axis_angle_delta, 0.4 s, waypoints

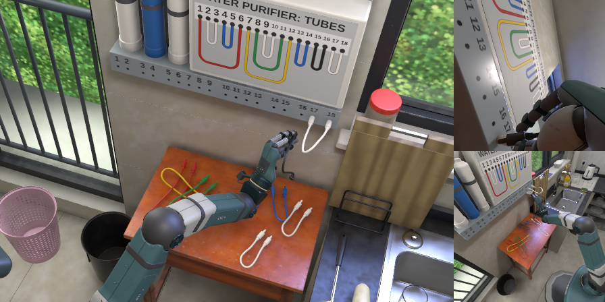R 737 -247 406, 89 -45 8, -1 15 99, 1, tips 12 35 124, 22 56 126, 7 45 63. Base. Camera -333 -455 1649, 59 22 -78, 40 -91 4

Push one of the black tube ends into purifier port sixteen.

position: 1.9 0.4 2.1; rotation: -0.80 -0.47 -0.36 4.0; gripper: 0.0; thumb: 0.4 1.8 -0.6; index: -0.3 -1.8 -0.7
base: 0.0 0.0 0.0
